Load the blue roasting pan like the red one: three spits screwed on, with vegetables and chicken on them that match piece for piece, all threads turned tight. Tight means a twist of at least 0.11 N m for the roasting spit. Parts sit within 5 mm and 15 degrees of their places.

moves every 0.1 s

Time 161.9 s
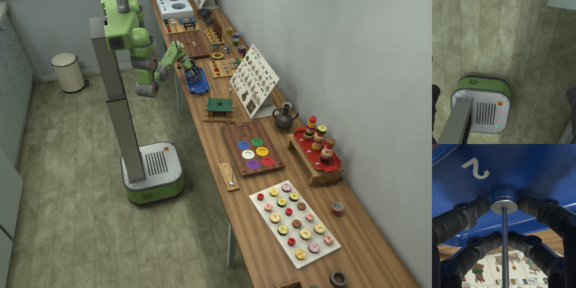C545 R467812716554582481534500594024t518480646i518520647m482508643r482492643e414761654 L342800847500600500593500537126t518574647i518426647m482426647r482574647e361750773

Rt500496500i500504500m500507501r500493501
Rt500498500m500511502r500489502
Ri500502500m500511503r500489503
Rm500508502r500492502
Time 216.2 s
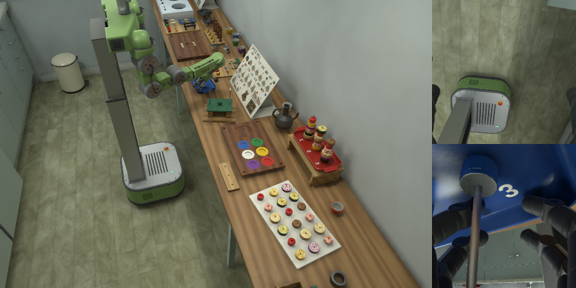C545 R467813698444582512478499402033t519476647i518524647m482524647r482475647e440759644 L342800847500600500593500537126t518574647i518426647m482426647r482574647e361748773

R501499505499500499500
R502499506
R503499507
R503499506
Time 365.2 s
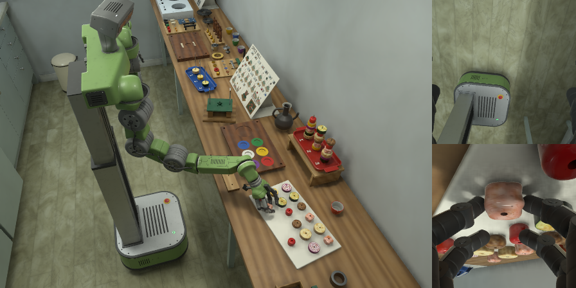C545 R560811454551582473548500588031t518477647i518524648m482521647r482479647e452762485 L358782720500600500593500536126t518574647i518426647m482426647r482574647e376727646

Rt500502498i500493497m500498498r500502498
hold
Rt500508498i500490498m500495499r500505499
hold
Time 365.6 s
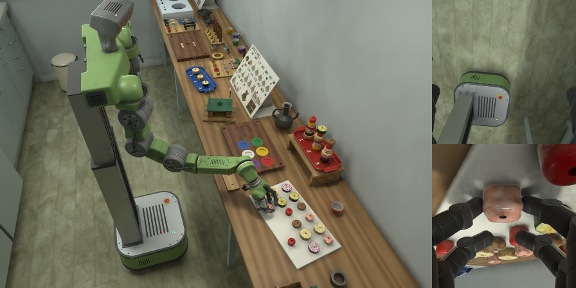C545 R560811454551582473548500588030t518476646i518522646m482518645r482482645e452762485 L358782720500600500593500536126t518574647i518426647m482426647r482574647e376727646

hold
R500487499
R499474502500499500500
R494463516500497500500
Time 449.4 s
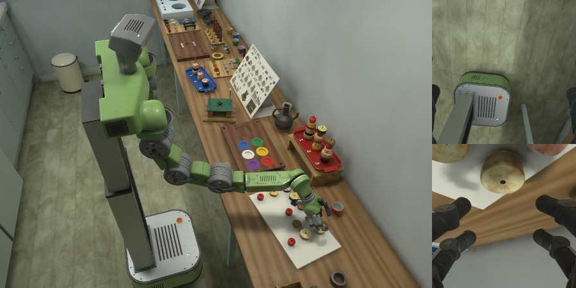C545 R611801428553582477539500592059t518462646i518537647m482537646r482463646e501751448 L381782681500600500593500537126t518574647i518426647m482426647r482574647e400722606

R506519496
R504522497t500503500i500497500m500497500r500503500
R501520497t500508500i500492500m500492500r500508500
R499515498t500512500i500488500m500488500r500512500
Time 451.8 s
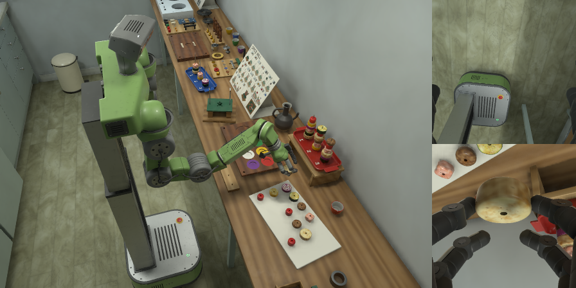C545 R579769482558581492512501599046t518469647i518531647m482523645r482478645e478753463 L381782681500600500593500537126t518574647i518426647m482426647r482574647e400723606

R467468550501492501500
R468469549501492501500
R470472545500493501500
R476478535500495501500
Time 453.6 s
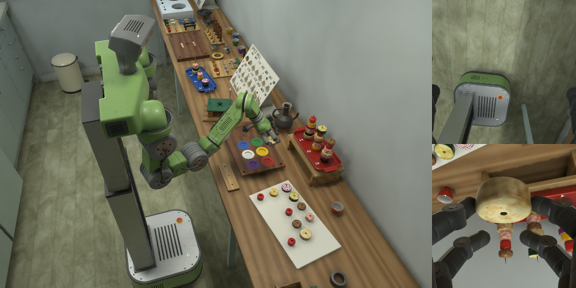C545 R563754507558582500499500600046t518469647i518531647m482523645r482478645e474746472 L381782681500600500593500537126t518574647i518426647m482426647r482574647e401723606

B500504500
B499510500
B499515500
B498520500
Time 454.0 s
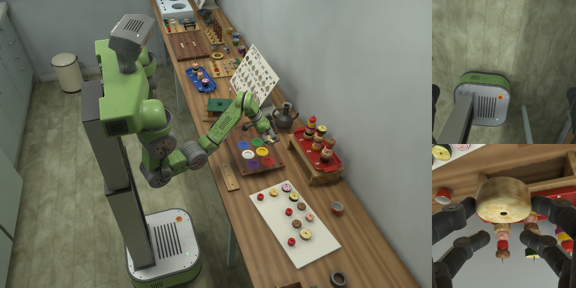C545 R562754510557582500499500600046t518469647i518531647m482523645r482478645e472746475 L380781684500600500593500537126t518574647i518426647m482426647r482574647e399723610

B498525500
B498529500
B497533499
B497537499
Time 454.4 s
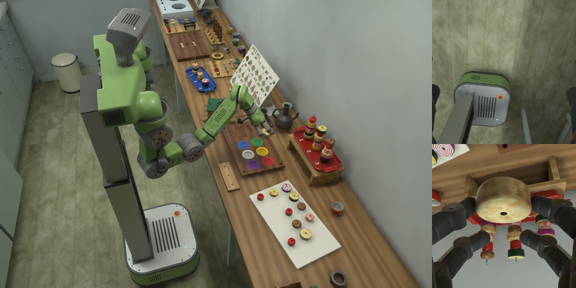C545 R557754522558582500499500600046t518469647i518531647m482523645r482478645e468746487 L376782696500600500593500537126t518574647i518426647m482426647r482574647e395723621

B497541500
B497545500
B496549500
B495551499
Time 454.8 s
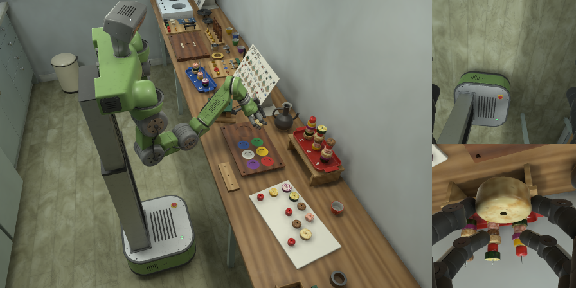C545 R551754540558582500499500600046t518469647i518531647m482523645r482478645e461746505 L369781714500600500593500537126t518574647i518426647m482426647r482574647e388723639

B495553500
B496556500
B496558500
B495558499
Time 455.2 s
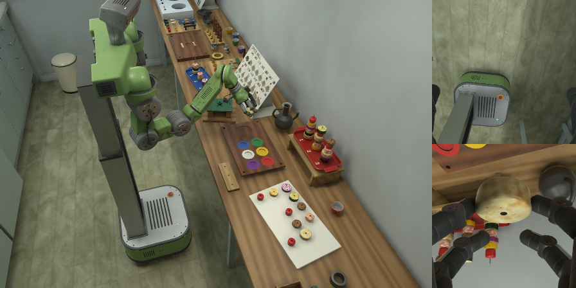C545 R542753562558582500499500600046t518469647i518531647m482523645r482478645e452746527 L360782737500600500593500537126t518574647i518426647m482426647r482574647e380723662

B495559499
B495560499
B495560500
B495560500
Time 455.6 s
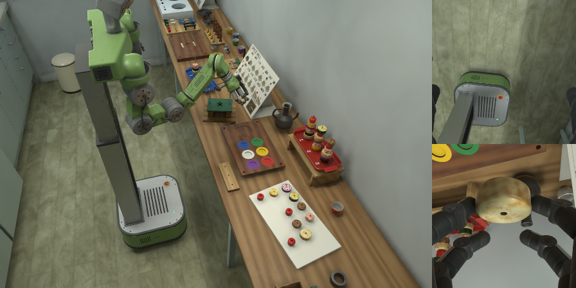C545 R533754587558582500500500600046t518469647i518531647m482523645r482478645e443746552 L352782761500600500593500537126t518574647i518426647m482426647r482574647e371723686

B496558500
B496558499
B496556499
B495554500
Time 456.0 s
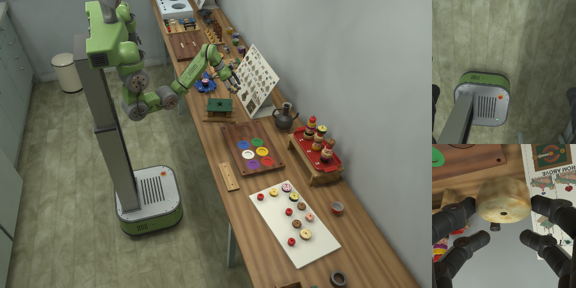C545 R524754610558582500500500600046t518469647i518531647m482523645r482478645e434746575 L343782785500600500593500536126t518574647i518426647m482426647r482574647e362723710

B495551500
B496548500
B497545499
B497542500
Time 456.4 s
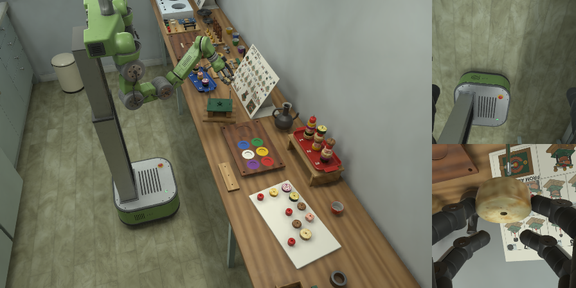C545 R516753630558582500500500600046t518469647i518531647m482523645r482478645e427746595 L335782805500600500593500536126t518574647i518426647m482426647r482574647e355723730

B497538500
B497534500
B497530499
B498525500
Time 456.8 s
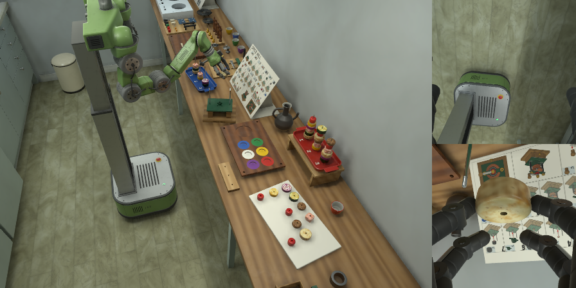C545 R511754644558582500500500600046t518469647i518531647m482523645r482478645e421746609 L331782820500600500593500536126t518574647i518426647m482426647r482574647e349723744

B499521500
B499516500
B499511500
B499505500
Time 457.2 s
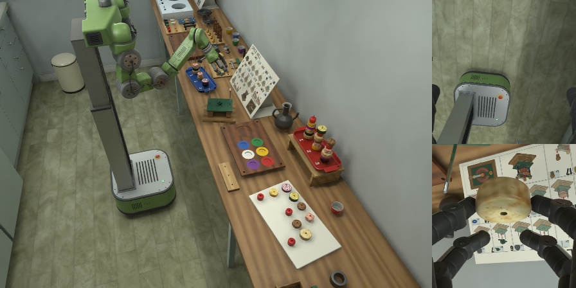C545 R509754651558582500500500600046t518469647i518531647m482523645r482478645e419746616 L328782826500600500593500536126t518574647i518426647m482426647r482574647e347723751

hold
hold
hold
hold
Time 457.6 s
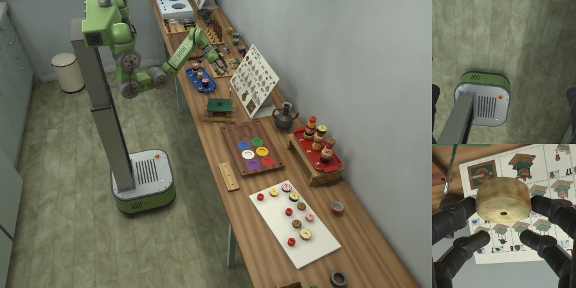C545 R508754651558582500500500600046t518469647i518531647m482523645r482478645e419746616 L328781826500600500593500536126t518574647i518426647m482426647r482574647e347723751

hold
R492503513500496500500 L499500500
R485507526500492500500
R477511540500488500500
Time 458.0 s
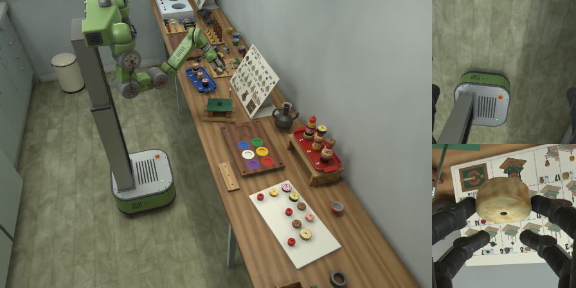C545 R506755657557582503494500600046t518469647i518531647m482523645r482478645e417746618 L328782827500600500593500536126t518574647i518426647m482426647r482574647e347723751

R471514552500485500500
R468516558500483500500
R468517559501483500500
R469517557501485501500
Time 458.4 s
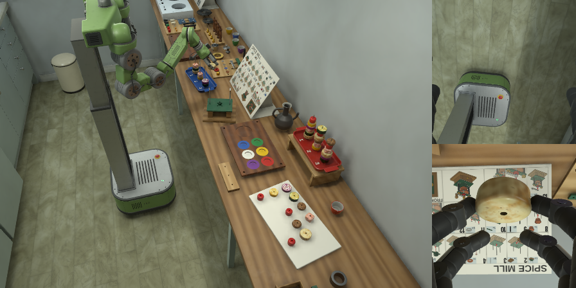C545 R493762682555582516471501596046t518469647i518531647m482523645r482478645e413749623 L328782826500600500593500536126t518574647i518426647m482426647r482574647e347723751

R470515555501487501500
R476512543501492500500
R484509528
R491504514
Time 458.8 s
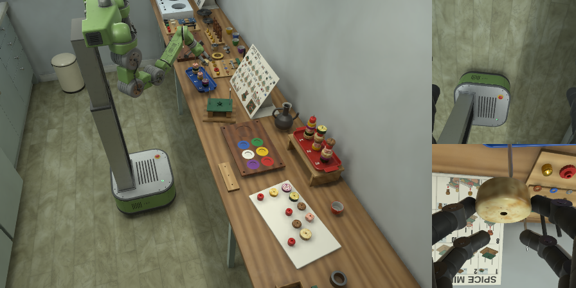C545 R483768702553582522460501592046t518469647i518531647m482523645r482478645e411750630 L328782827500600500593500536126t518574647i518426647m482426647r482574647e347723751

hold
hold
hold
hold
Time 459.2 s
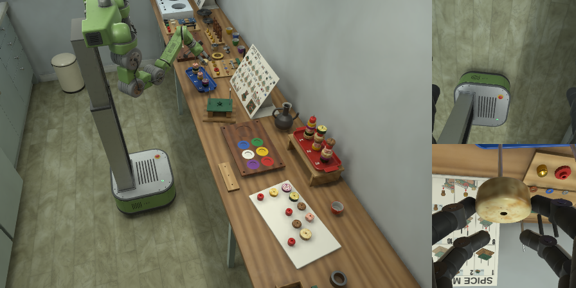C545 R482768703553582523460500592046t518469647i518531647m482523645r482478645e411749630 L328782826500600500593500536126t518574647i518426647m482426647r482574647e347723751

hold
R500505498
R501509497
R500511497
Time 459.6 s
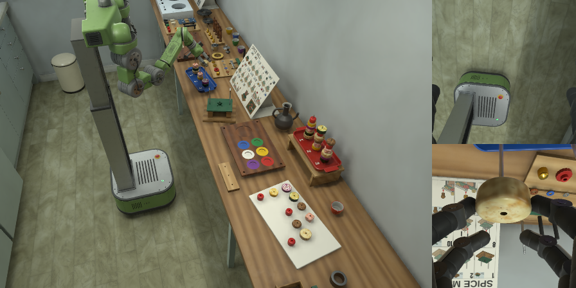C545 R483771703553582523460500592046t518469647i518531647m482523645r482478645e410750630 L328782826500600500593500536126t518574647i518426647m482426647r482574647e347723751

R500511498
R499516498
R499522498
R499531499
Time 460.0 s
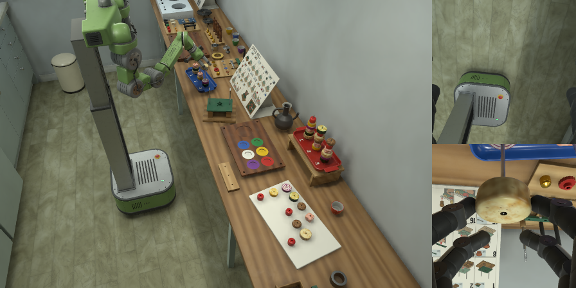C545 R483778703553582523460500592046t518469647i518531647m482523645r482478645e409754628 L328782826500600500593500536126t518574647i518426647m482426647r482574647e347723751

R499538499
R499540499
R499538498500499500500
R499528498
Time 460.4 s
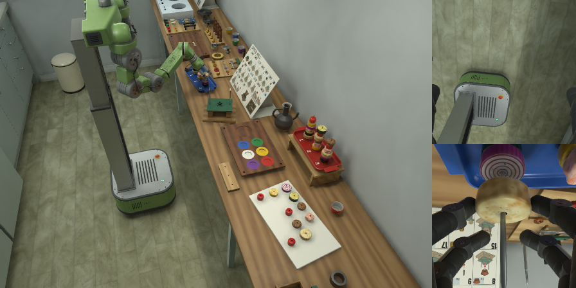C545 R483795703552582523459500591046t518469647i518531647m482523645r482478645e408759626 L328782826500600500593500536126t518574647i518426647m482426647r482574647e347723751

R499518498t500505499i500494499
R499508499t500502500i500498500
Rt500499500i500501500m500501500r500499500
Rt500498500i500501500m500502500r500498500
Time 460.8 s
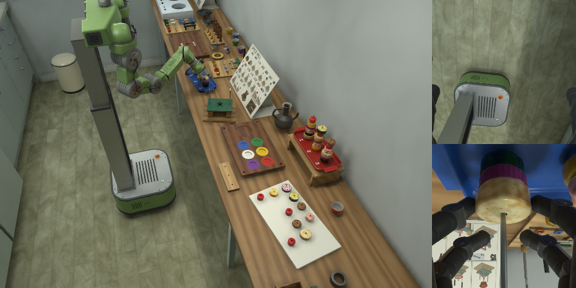C545 R483800703552582523459500591047t518469647i518532647m482523645r482477645e407761625 L328782826500600500593500536126t518574647i518426647m482426647r482574647e347723751

Rt500498500i500502500m500503500r500497500
Rt500498500i500502500m500503500r500497500
Rt500495500i500505500m500508501r500492501
Rt500496500m500510501r500489501
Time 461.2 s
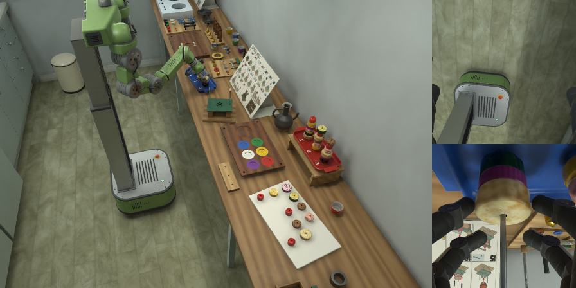C545 R483800703552582523459500591053t518465647i518534647m482528646r482473646e407761625 L328782826500600500593500536126t518574647i518426647m482426647r482574647e347723751

Ri500503500
Rm500505500r500494500
hold
hold
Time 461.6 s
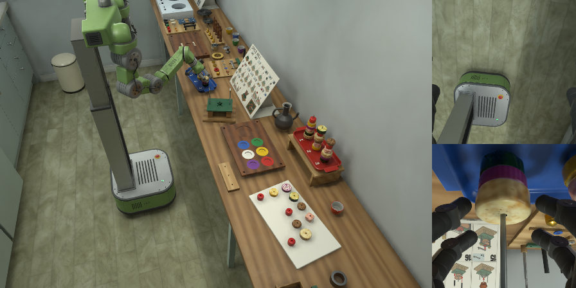C545 R483800703552582523459500591058t518463647i518537647m482536646r482464646e407761625 L328782826500600500593500536126t518574647i518426647m482426647r482574647e347723751

R490495494
R480490488t500503500i500497500m500497501r500503501
R475483478t500505500i500495500m500495501r500505501
R476475469500499500500t500505500i500495500m500495500r500505500
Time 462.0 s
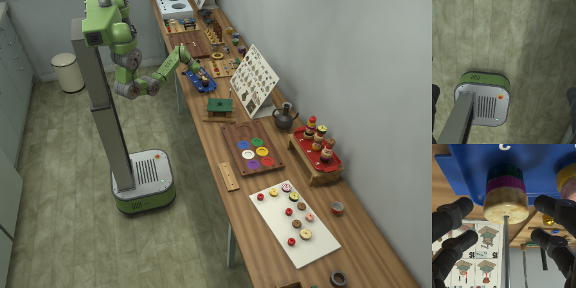C545 R476796698552582523459500591054t518466647i518535647m482534647r482466647e403762619 L328782827500600500593500536126t518574647i518426647m482426647r482574647e347723751

R492469460500497500500t500505500i500495500m500495500r500505500
R511467455500496500500t500504499i500494499m500494499r500506499
R523466454500496500500t500502500i500498500m500498500r500502500e501495485
R528465456499495501500i500499500e507494492
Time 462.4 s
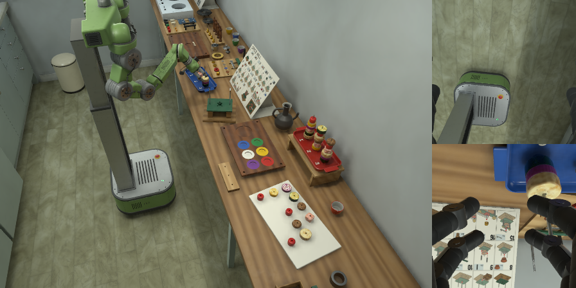C545 R478782680551582527454500589043t518471646i518529646m482528646r482471647e399760609 L328782826500600500593500536126t518574647i518426647m482426647r482574647e347723751

R533465461499495500500
R538464466500496500500
R541465470500496500500
R544466473499496500500
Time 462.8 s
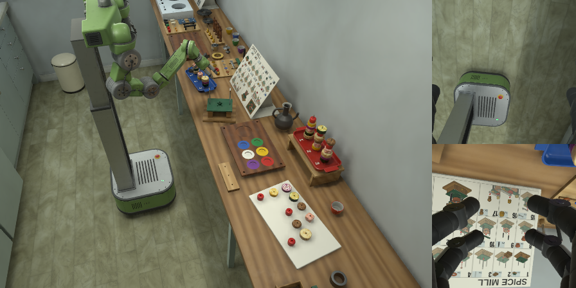C545 R491769667549582530448499586043t518470647i518529647m482529647r482471647e407755610 L328782826500600500593500536126t518574647i518426647m482426647r482574647e347723751

R544468476499496500500
R541471480500496499500
R531479485
R520486490500499499500
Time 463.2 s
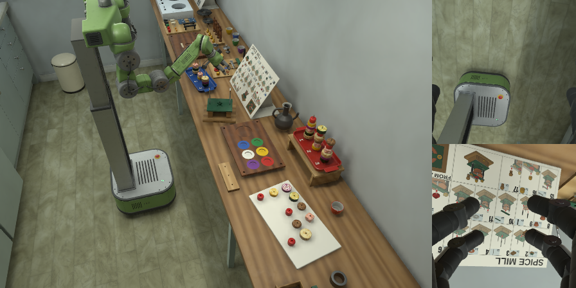C545 R510756657547582533443500582043t518470647i518529647m482529647r482471647e422746611 L328782826500600500593500536126t518574647i518426647m482426647r482574647e347723751

R508492495
R501496497
hold
R499500499500500500500
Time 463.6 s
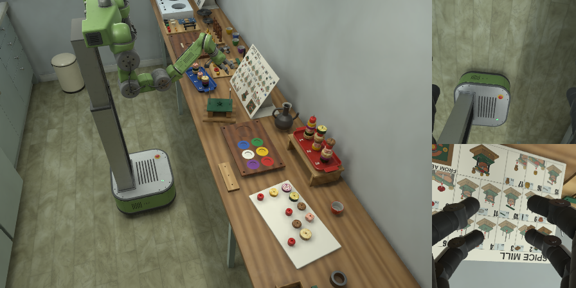C545 R513753656547582533442500582043t518470647i518529647m482529647r482471647e424745611 L328782826500600500593500536126t518574647i518426647m482426647r482574647e347723751

hold
hold
B500497500
B501491500
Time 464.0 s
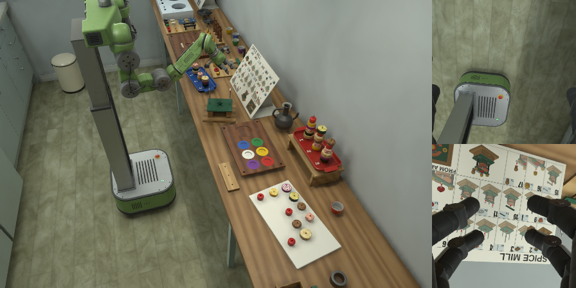C545 R513754656547582533442500582043t518470647i518529647m482529647r482471647e424745611 L328782826500600500593500536126t518574647i518426647m482426647r482574647e347723751

B501484500
B501478500
B502472500
B503466501
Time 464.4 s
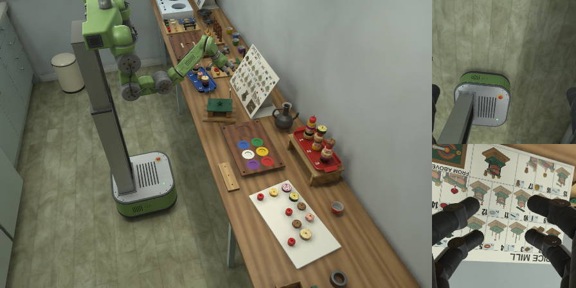C545 R516754647547582533442500582043t518470647i518529647m482529647r482471647e427745602 L331782818500600500593500536126t518574647i518426647m482426647r482574647e350723742

B503460501
B503455501
B503450500
B504446500
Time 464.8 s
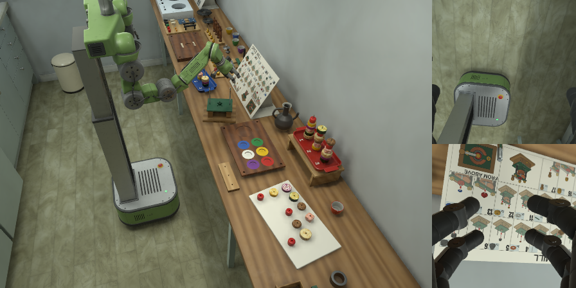C545 R521754633547582533442500581043t518470647i518529647m482529647r482471647e434745584 L336782802500600500593500537126t518574647i518426647m482426647r482574647e356723724

B504442501
B504438501
B504434501
B505432501
